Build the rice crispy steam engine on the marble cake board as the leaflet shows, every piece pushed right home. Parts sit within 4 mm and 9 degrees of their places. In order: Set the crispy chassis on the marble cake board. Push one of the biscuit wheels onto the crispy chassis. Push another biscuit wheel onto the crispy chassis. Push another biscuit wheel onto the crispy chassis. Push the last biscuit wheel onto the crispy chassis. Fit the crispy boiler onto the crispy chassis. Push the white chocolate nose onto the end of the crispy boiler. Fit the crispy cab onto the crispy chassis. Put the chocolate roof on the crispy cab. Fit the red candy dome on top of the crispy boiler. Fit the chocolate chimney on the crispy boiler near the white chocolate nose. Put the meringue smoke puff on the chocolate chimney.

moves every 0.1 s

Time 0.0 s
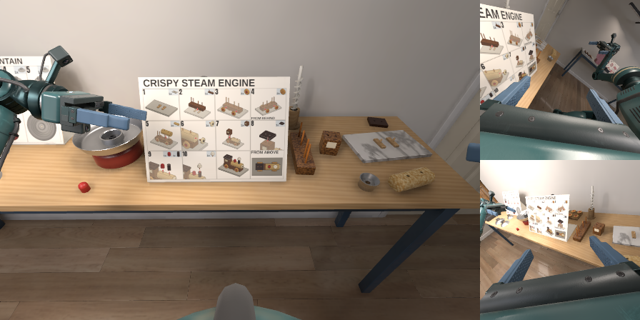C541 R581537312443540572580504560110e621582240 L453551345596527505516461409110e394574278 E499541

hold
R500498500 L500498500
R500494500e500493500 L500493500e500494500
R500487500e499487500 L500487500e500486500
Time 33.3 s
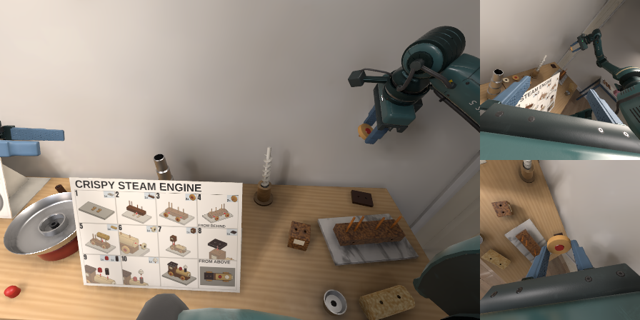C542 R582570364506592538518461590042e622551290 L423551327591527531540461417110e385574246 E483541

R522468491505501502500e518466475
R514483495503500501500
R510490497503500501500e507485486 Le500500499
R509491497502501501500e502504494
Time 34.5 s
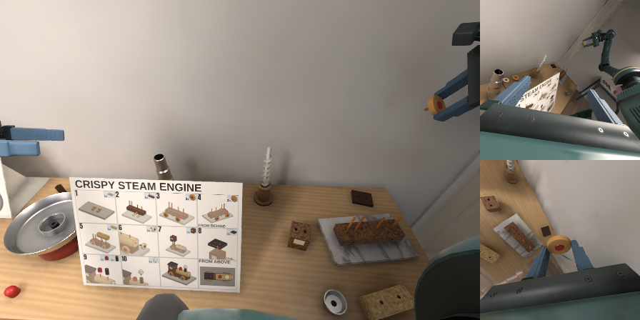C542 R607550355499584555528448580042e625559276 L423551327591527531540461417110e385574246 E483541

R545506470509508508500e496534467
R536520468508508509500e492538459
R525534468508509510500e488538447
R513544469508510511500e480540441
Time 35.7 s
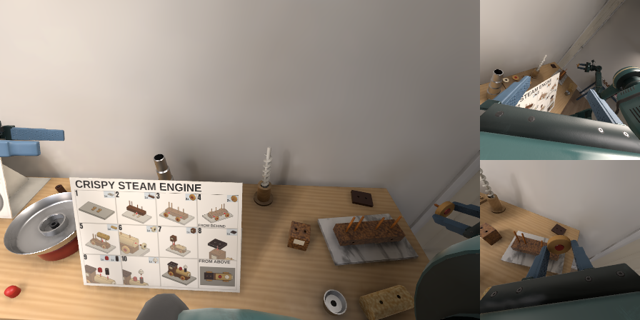C542 R619604328488555583587466535042e580606232 L423551327591527531540461417110e385574246 E483541

R493557497505512523500e457511501
R495551499505510521500e467508505
R496545500504508518500
R498540501502507516500
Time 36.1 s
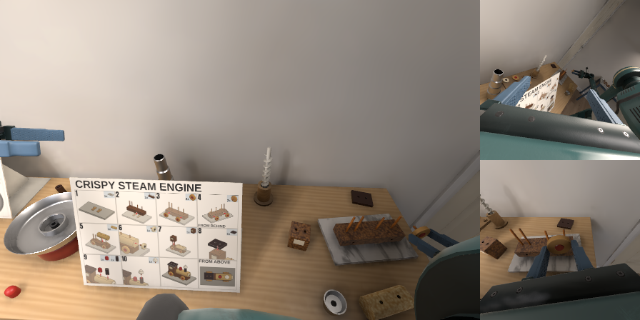C542 R617626328485544588598493520042e565610234 L423551327591527531540461417110e385574246 E483541

R498538502502507516500
R498535502502506515500
R498532502502505512500
R499528502501504510500e496503512
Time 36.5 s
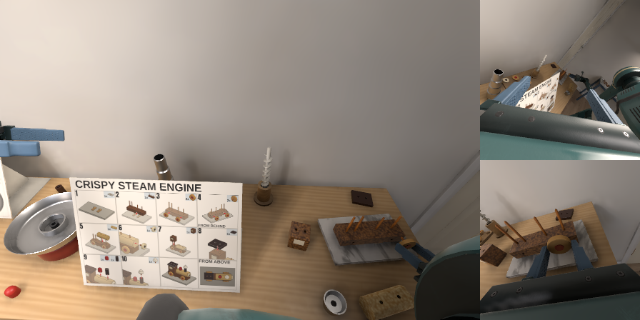C542 R616641329484538591598514512042e562611238 L423551327591527531540461417110e385574246 E483541

R500521502500503506500
R500514502500501503500
R500507501
R500503501
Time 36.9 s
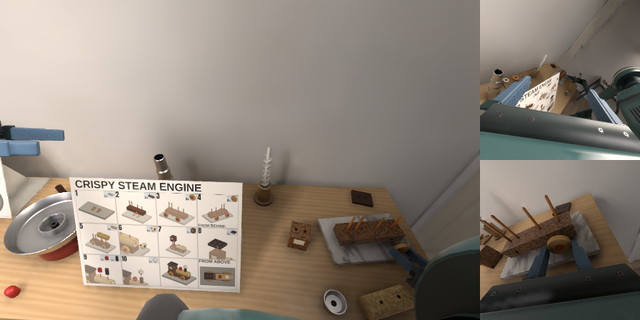C542 R616648329484537592598520510042e562612241 L423551327591527531540461417110e385574246 E483541

R500501500500501500500
hold
hold
hold
R500501500
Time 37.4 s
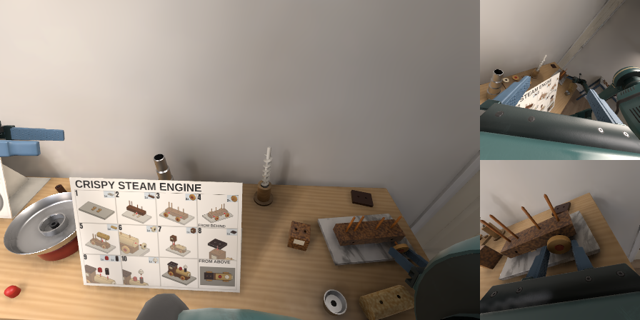C542 R616648329484537592598520509042e561612241 L423551327591527531540461417110e385574246 E483541

hold
hold
hold
R500501501
R500503502500499499500
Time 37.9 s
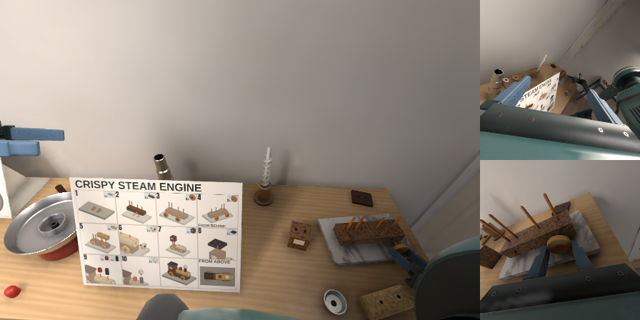C542 R616649330484537592598520509042e562612241 L423551327591527531540461417110e385574246 E483541

R500504503500499498500
R500503504
R500501505
R500500506
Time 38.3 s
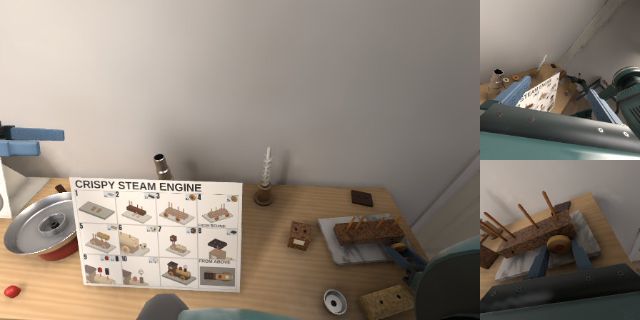C542 R616650332484537592598518510042e562612242 L423551327591527531540461417110e385574246 E483541

R500500506
R499500506
R499500507
R499500507
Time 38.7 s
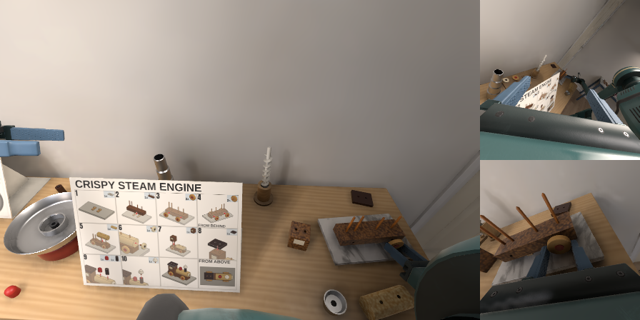C542 R615650334484537592598518510042e563612244 L423551327591527531540461417110e385574246 E483541

R500500506
R500500505
R499500505
R499500506
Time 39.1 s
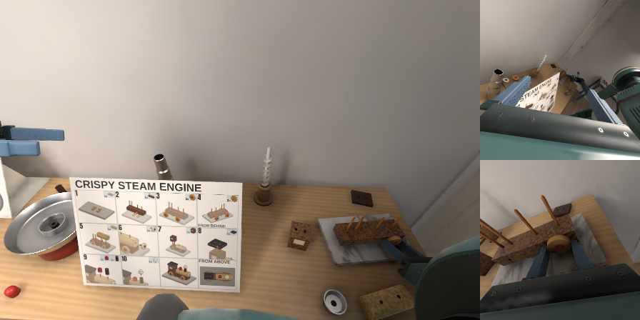C542 R615650337484537592598518510042e563612245 L423551327591527531540461417110e385574246 E483541

R499500506
R500500506
R500500500
R500500499
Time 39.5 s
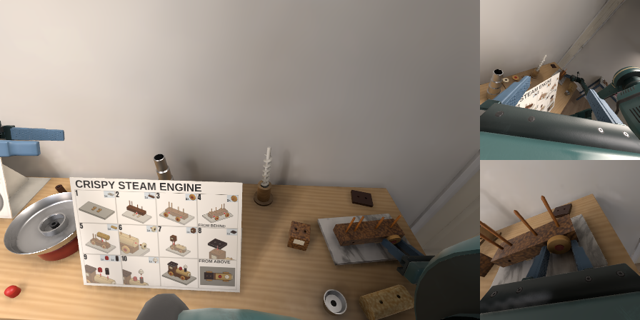C541 R615650337484537591598518510042e564612246 L423551327591527531540461417110e385574247 E483541

hold
hold
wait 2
R500500500500500500513
hold
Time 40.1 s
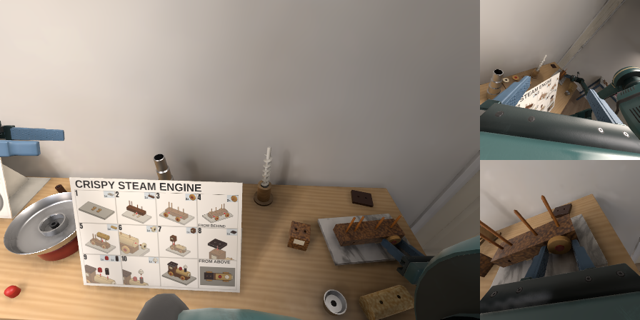C542 R615650337484537592598518510050e563612245 L423551327591527531540461417110e385574246 E483541

hold
hold
R500497497
R501492489
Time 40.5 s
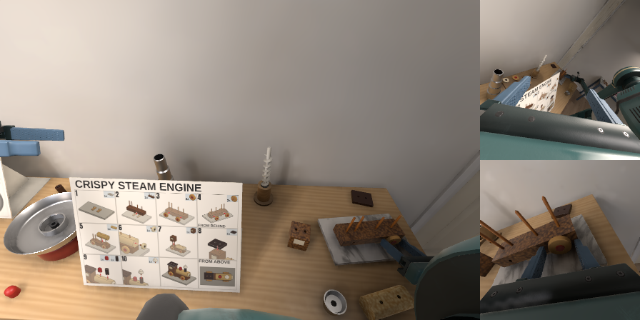C542 R615649336484537592598518510055e563612245 L423551327591527531540461417110e385574246 E483541

R502482483500499499500
R503470482500497498500
R502457485501495497500e505497483
R500447491501494497500e509496487
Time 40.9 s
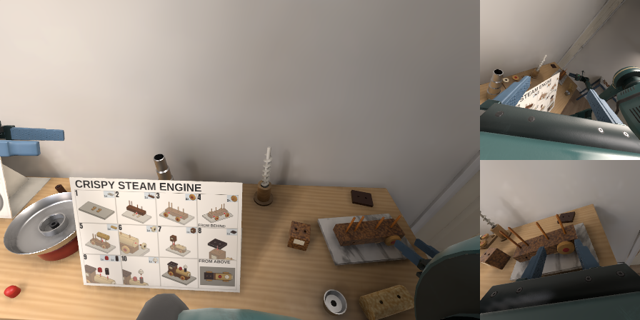C542 R616635329481537591598515514055e564611238 L423551327591527531540461417110e385574246 E483541

R498441496500493497500e514496490
R497437498500492496500e521495492
R496439500501492496500e524495496
R495438502501492497500e528493500
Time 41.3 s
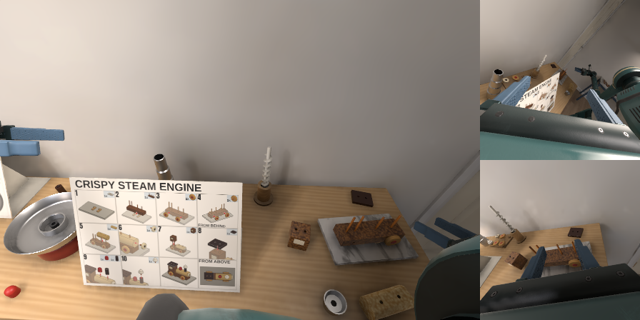C542 R615608328474538589596509525055e571609234 L423551327591527531540461417110e385574246 E483541

R493438504501492497500e532492505
R491440507501492497500e534491510
R488441510501492497500e536490515
R484441513501492497500
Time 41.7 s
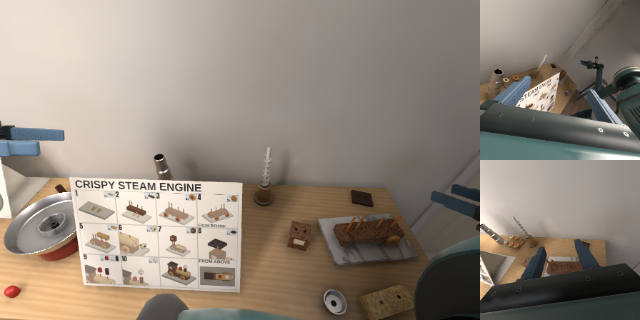C542 R610583331465539585593504536055e586605238 L423551327591527531540461417110e385574246 E483541

R479444516502492497500
R473449520502492498500
R466456522501492498500
R459463524501492498500
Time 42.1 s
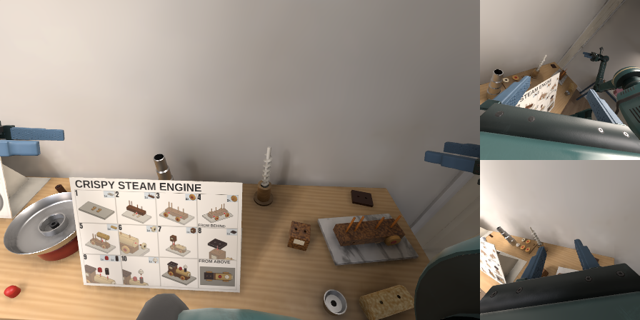C542 R597562339457539581589500546055e600599248 L423551327591527531540461417110e385574246 E483541

R453473525501493499500
R448484525501493499500
R445494525502493499500e503495525
R444503525502493499500e498499523
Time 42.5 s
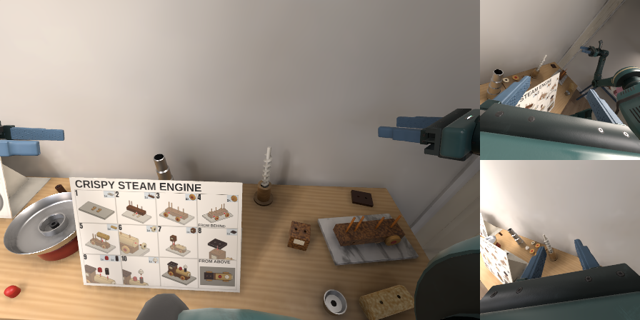C542 R575557350450539577583498555055e606594259 L423551327591527531540461417110e385574246 E483541

R445510523502493499500e496500520
R443515521501493499500e493502518
R444520517501493500500
R444524512501493500500
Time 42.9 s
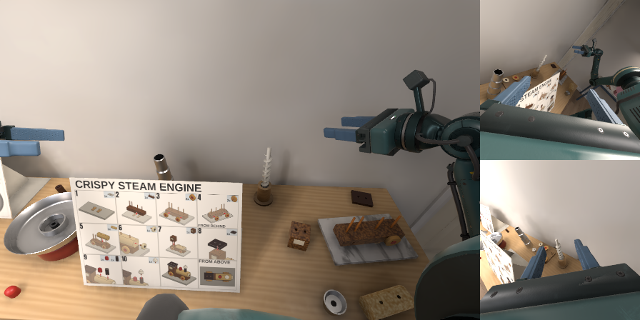C542 R554562357443539573578496563055e603595267 L423551327591527531540461417110e385574246 E483541

R445529509501493500500
R446533506501494500500
R448537505501494501500
R451539505501493501500
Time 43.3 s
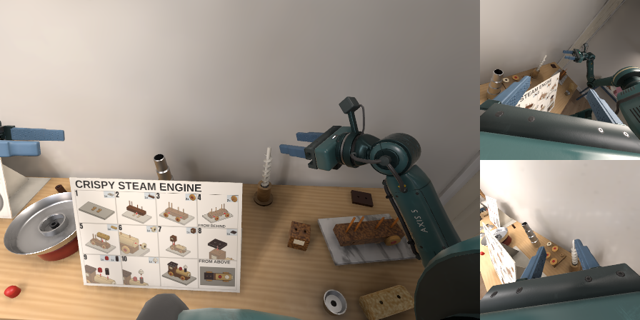C542 R529577360436538567571496570055e595600270 L423551327591527531540461417110e385574246 E483541

R452542505500493501500
R455545505500494501500
R459548505500494501500e474513496
R462551506500493501500e476511497
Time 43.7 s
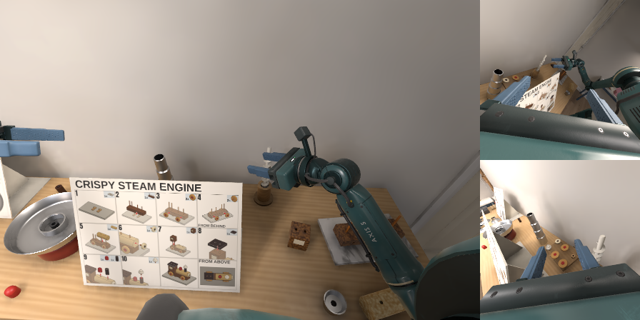C542 R513593363430537561565497576055e585605269 L423551327591527531540461417110e385574246 E483541

R465552506500494501500e481508499
R469554505500494501500e485505500
R474554504500495502500
R479549503500495502500
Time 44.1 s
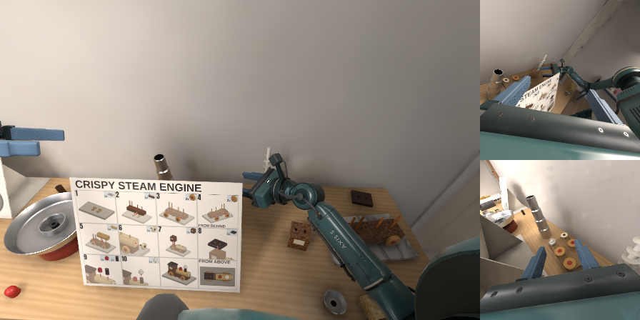C542 R499617365424535554557498582055e578608270 L423551327591527531540461417110e385574246 E483541

R484545502500496501500
R488541502500497501500
R491538502500497501500
R492534502499497501500
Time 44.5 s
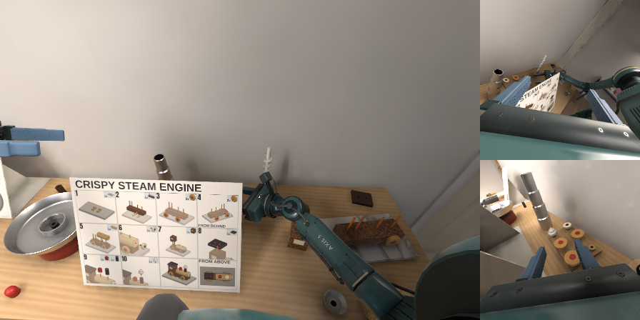C542 R494634366421534550553499585055e575608273 L423551327591527531540461417110e385574246 E483541

R491531503
R489526504500499500500
R488518505500499500500
R490511505
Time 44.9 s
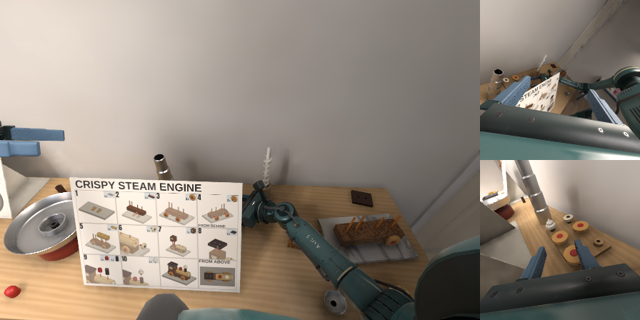C542 R489644368419534548551500586055e568608276 L423551327591527531540461417110e385574246 E483541

R493505504
R496503502
R498501501500500500500
hold
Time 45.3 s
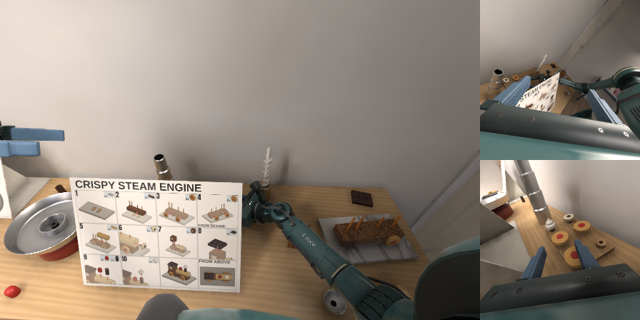C542 R487645369419534548551500586055e565608277 L423551327591527531540461417110e385574246 E483541

hold
hold
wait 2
R492502505
R484504510
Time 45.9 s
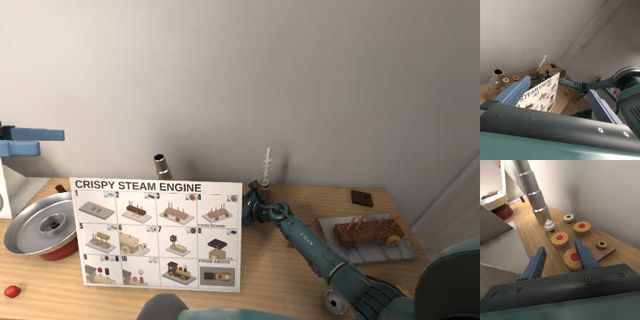C541 R485645371419534548551500586055e564608278 L423551327591527531540461417110e385574246 E483541

R477506514500499500500
R477507514
R481506511
R488505507
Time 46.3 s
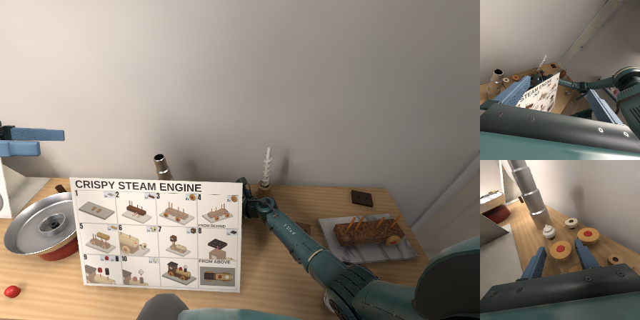C542 R477648376419534548551500586055e555606285 L423551327591527531540461417110e385574246 E483541

hold
R498500501
R500500500500500500500
R500500500500500500493
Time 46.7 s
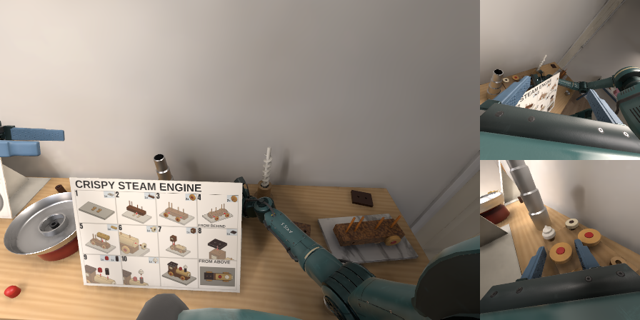C542 R476648376419534548551500586055e553605286 L423551327591527531540461417110e385574246 E483541

hold
hold
R500501500500500500493
hold
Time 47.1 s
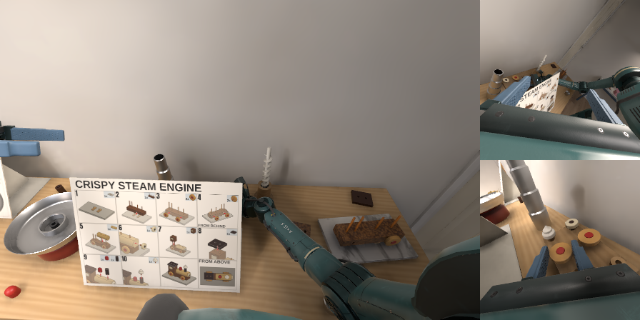C542 R476648376419534548551500586043e553605286 L423551327591527531540461417110e385574246 E483541

R500500500500500500493
hold
R500500500500500500493
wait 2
R500493500
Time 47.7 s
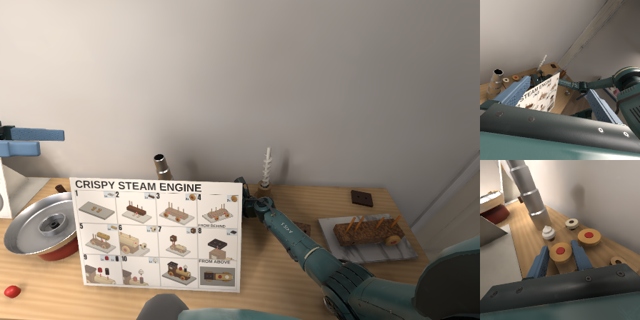C542 R476648376419534548551500586042e553605286 L423551327591527531540461417110e385574246 E483541

R502485500
R508477497502499497500e520502495
R514473493505498492500e529502493
R524473488509496487500e538501491
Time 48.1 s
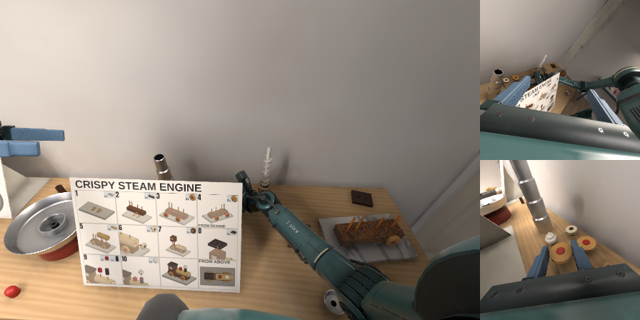C542 R479640375421537548550494587042e561606284 L423551327591527531540461417110e385574246 E483541

R532477483513493482500e542499489
R538483479515491478500
R542488478516490476500
R544492477515488475500
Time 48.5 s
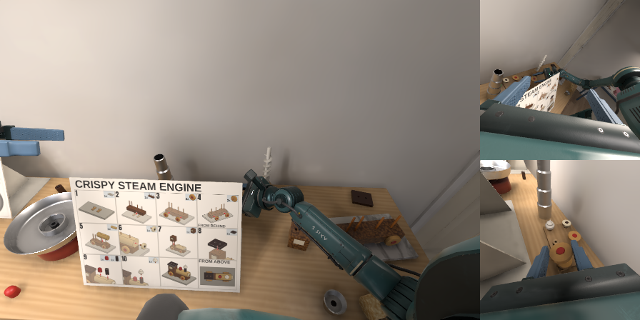C542 R495632366428550549533462587042e579604279 L423551327591527531540461417110e385574246 E483541

R545494477514487475500
R546496477514486475500
R546498477513485475500
R547499477512484475500
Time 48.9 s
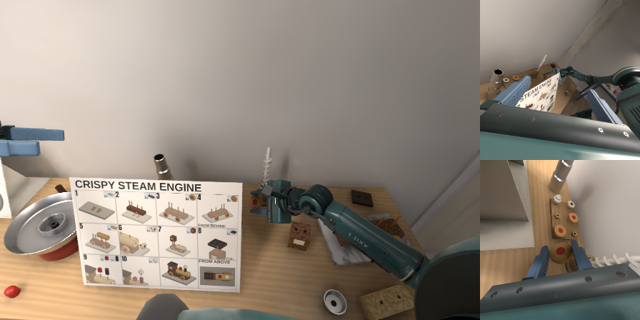C542 R513630356440564548499439579042e599596276 L423551327591527531540461417110e385574246 E483541

R548499477511483475500
R548500476510483475500
R548501477509482475500
R547502478508481475500
